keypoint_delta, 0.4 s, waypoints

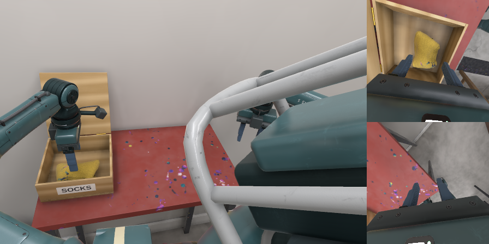R 271 500 630, -1 100 1, 97 1 -23, 45. L -254 525 514, 1 100 1, 24 1 -97, 75. Base. Camera 631, 6 58 81, 99 -11 0

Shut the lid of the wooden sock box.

R500500500 L482371518484516569486462562 B500500500
